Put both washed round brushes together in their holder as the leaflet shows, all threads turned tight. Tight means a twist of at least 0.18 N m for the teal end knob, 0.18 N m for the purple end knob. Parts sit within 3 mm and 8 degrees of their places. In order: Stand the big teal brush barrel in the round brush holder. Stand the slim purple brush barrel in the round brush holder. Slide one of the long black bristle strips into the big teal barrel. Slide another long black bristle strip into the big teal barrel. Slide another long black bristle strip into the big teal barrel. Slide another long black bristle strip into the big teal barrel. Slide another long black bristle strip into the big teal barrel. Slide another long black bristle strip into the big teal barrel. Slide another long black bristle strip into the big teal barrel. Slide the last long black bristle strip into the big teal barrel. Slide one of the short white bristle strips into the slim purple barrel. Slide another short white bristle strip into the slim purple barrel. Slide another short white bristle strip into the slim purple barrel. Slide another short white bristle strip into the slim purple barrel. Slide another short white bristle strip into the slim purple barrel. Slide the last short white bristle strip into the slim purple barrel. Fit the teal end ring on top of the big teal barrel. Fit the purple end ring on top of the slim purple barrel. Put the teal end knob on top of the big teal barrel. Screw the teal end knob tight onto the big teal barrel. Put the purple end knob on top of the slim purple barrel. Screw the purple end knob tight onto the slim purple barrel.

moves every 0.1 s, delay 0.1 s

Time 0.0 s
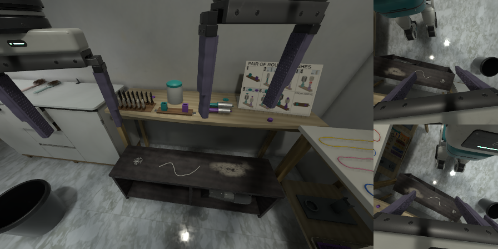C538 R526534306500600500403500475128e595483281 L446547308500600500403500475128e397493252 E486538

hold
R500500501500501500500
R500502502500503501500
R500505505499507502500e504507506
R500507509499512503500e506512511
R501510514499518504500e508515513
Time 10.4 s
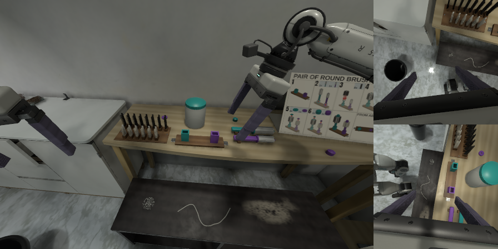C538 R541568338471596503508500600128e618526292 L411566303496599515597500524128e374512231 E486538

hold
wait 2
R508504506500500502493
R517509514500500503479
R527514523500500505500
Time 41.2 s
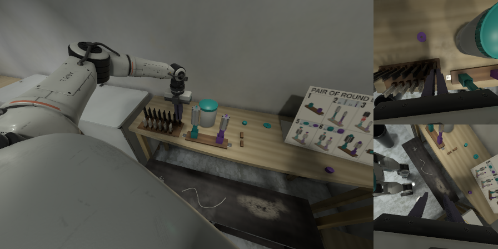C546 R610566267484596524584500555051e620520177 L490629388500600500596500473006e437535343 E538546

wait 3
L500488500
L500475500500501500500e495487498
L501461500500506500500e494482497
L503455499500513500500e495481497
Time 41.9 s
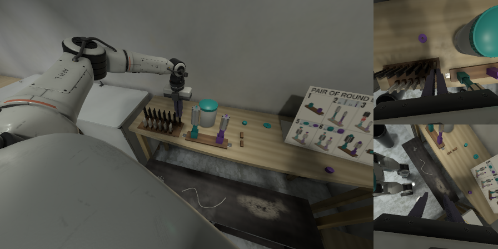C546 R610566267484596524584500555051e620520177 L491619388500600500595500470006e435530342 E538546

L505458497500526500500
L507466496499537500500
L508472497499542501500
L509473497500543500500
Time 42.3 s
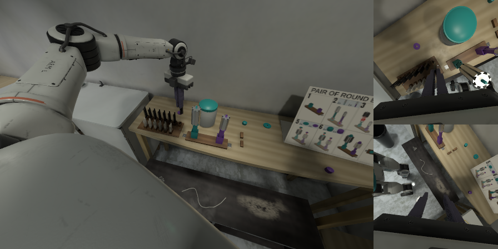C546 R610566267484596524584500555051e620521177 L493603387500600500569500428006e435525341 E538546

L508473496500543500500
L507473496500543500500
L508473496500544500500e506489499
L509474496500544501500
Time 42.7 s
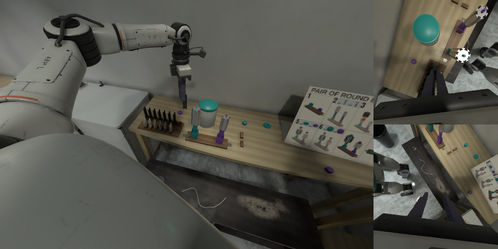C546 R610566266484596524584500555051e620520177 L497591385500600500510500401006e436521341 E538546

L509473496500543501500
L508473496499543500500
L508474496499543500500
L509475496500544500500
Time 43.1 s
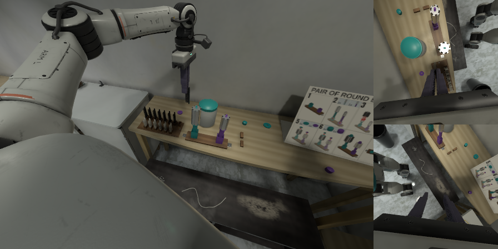C546 R610566267484596524584500555051e620520177 L501579384500600500447500415006e440518340 E538546

L511478495500544500500
L513483494500543500500e511492499
L517490492500543500500e513493499
L519496491500543501500
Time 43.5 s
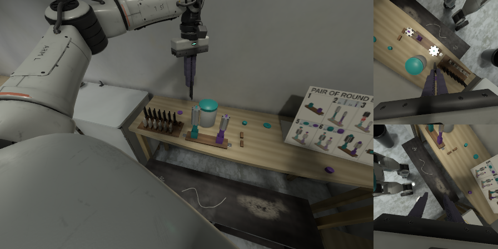C546 R610566267484596524584500555051e620520177 L507571381500600500406500465006e444515340 E538546

L521501490500541500500
L521504490500537500500
L515509493500528500500
L508512497500518500500
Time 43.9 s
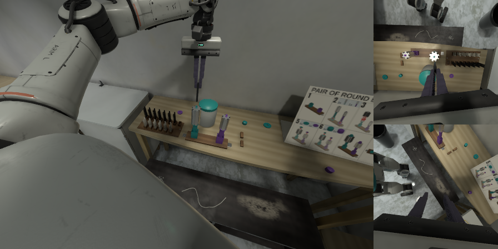C546 R610566267484596524584500555051e620520177 L515573377499600500402499519006e450516341 E538546

L503509499500509499500
hold
hold
L500500500500500500500
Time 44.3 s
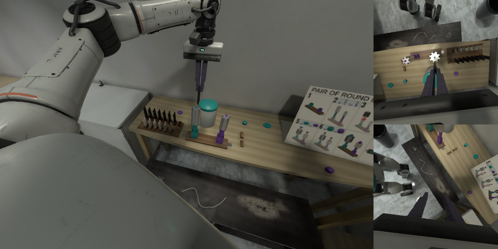C546 R610566267484596524584500555051e620520177 L515575377500600500404500527006e450517341 E538546

hold
L499502499
L499504499
L499505500
L499505500
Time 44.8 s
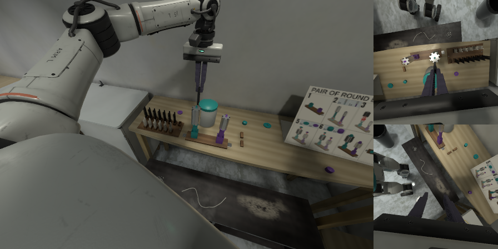C546 R610566267484596524584500555051e620520177 L515576377500600500404500527006e449518341 E538546

L500505500
L500505500
hold
hold
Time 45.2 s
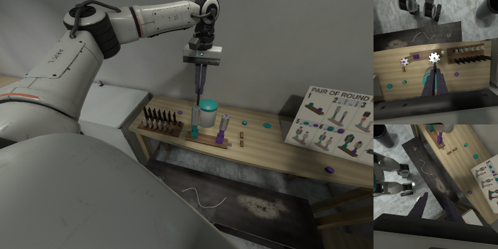C546 R610566267484596524584500555051e620520177 L515578376500600500404500527006e449518341 E538546

L500500500
hold
L500502500
L500510500
L500521500
L500529500
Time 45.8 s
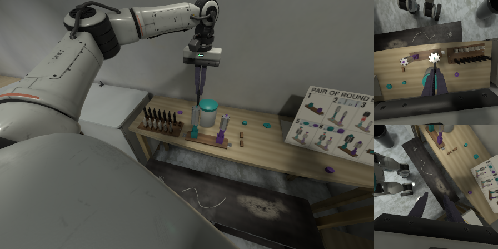C546 R610566267484596524584500555051e620520177 L515581377500600500404500527006e448520342 E538546

L500532500
L500529500
L500525500e499505501
L500519500e500504501
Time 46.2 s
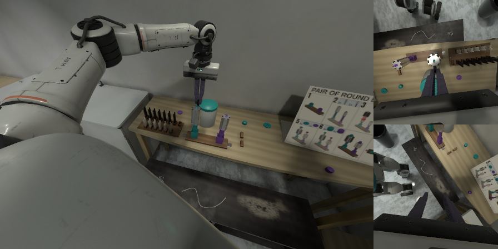C546 R610566267484596524584500555051e620520177 L515594376500600500404500527006e448525343 E538546

L500513500
L500507500
L500502500
hold
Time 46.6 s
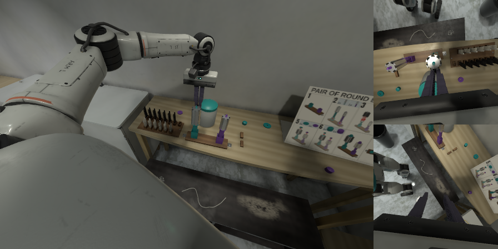C546 R610566267484596524584500555051e620520177 L515599377500600500404500527006e448526343 E538546

hold
L500500500500501500510
L500500500500501500509
hold
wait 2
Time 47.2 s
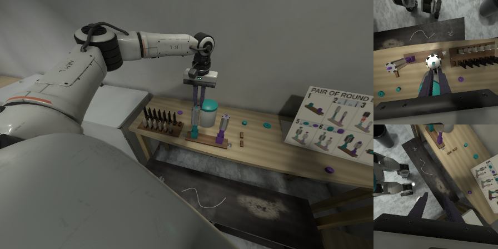C546 R610566267484596524584500555051e620521177 L515599376500600500404500528015e448526343 E538546

hold
L500495500
L500485500
L498474501
L494467503
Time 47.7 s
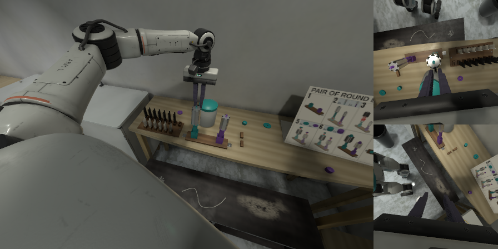C546 R610566267484596524584500555051e620520177 L515593377500600500404500528015e447524343 E538546

L482472508500499500505
L465489515
L456510519500500501507
L457527519
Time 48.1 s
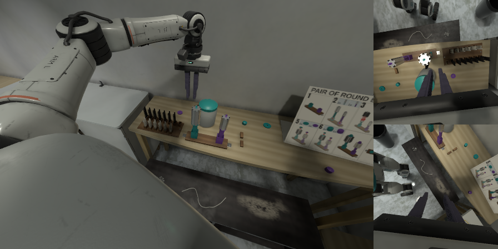C546 R610566267484596524584500555051e620521177 L502588382500600500404500527022e439524342 E538546

L463539516
L467544515500500500500e481516498
L472544512e486512498
L477542509e490515499
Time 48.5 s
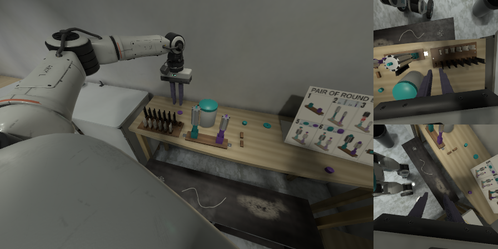C546 R610566267484596524584500555051e620521177 L487606389500600500404500527022e430530341 E538546

L486536506e494514499
L493527504e499508500
L498516501e501506501
L500506500e500503500
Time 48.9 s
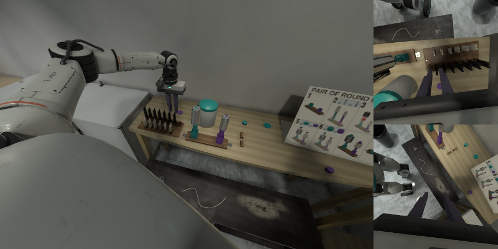C546 R610566267484596524584500555051e620520177 L483619390500600500404500527022e429535341 E538546

L500501500
hold
L500500500
L500504500
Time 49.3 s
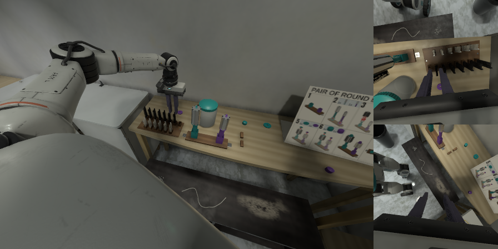C546 R610566267484596524584500555051e620520177 L483618391500600500404500527022e429535341 E538546

L499510499
L499515499
L500516499
L500515500
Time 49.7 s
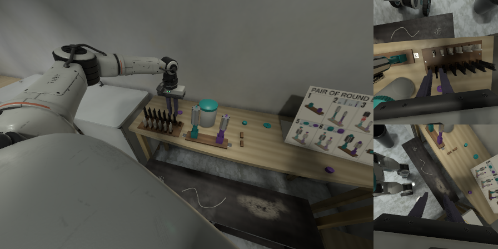C546 R610566267484596524584500555051e620520177 L483624390500600500404500527022e430537341 E538546

L500514500
L500510500
hold
hold
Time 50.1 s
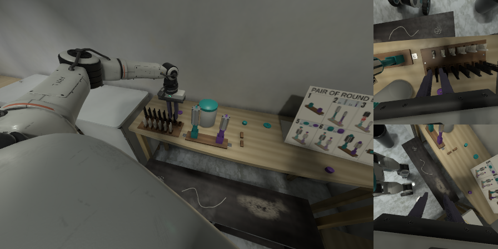C546 R610566267484596524584500555051e620520177 L483628390500600500404500527022e430539341 E538546

L500499500500500500478
hold
L500500500
hold
hold
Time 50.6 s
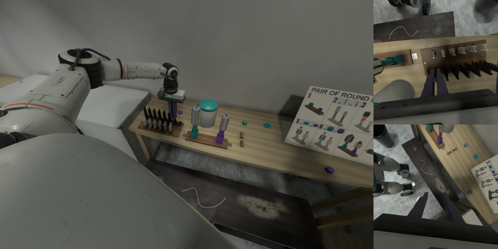C546 R610566267484596524584500555051e620520177 L483628390500600500404500527006e430539341 E538546

hold
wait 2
L500489500
L500476500
L502463499500496500500
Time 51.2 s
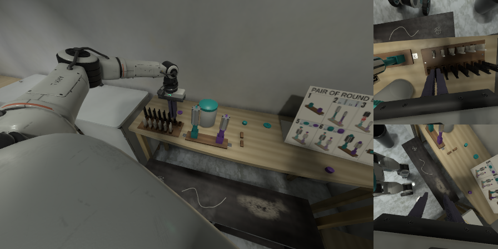C546 R610566267484596524584500555051e620520177 L483623390500600500404500527006e429537341 E538546

L504456498500490500500
L510454496500478500500
L514456493499466500500e506480500
L518459491499460500500
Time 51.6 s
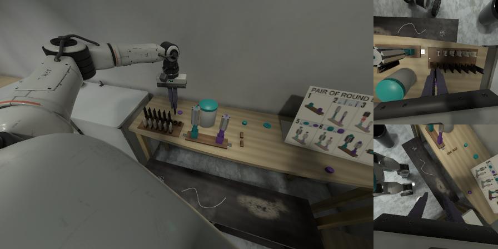C546 R610566267484596524584500555051e620520177 L487604388500600500400500495006e429530340 E538546

L518461491500458500500
L518462492500458500500
L518462492499458500500
L518463492499457500500
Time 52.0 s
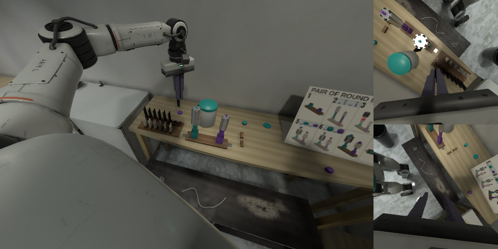C546 R610566267484596524584500555051e620521177 L494587385500600500423500437006e434523341 E538546

L519464491500457500500e515480498
L521468490500458500500
L524474489500458500500
L528485486500458500500
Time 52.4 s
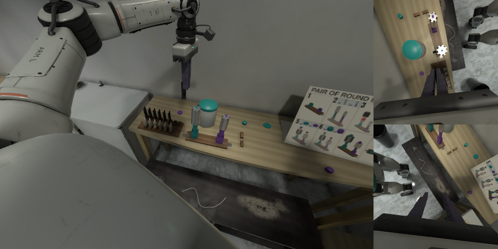C546 R610566267484596524584500555051e620520177 L504573380500600500476500403006e441515340 E538546

L532493485500458500500
L534500484500460500500
L532504485500464500500
L522509489500474499500
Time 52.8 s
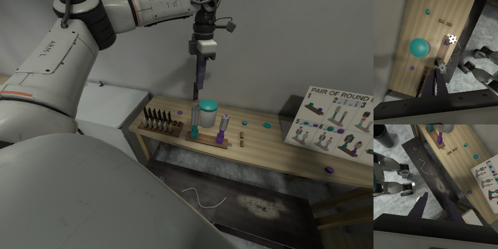C546 R610566267484596524584500555051e620520177 L518572373499600500535500406006e452513340 E538546

L512512495500484499500
L505509498500492499500
L501503500500497500500
hold
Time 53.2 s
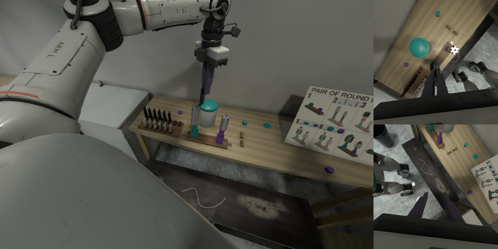C546 R610566267484596524584500555051e620520177 L521575372500600500549500413006e453513340 E538546

hold
hold
L500502500
L500504500
L500505500
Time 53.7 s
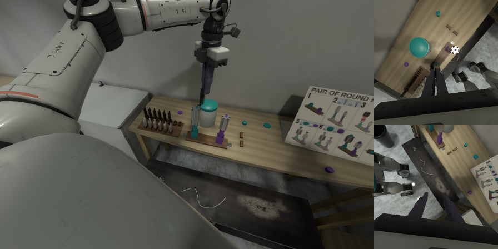C546 R610566267484596524584500555051e620520177 L521576372500600500549500413006e453514340 E538546

L500505500e499498499
L500505500
L500504500
hold
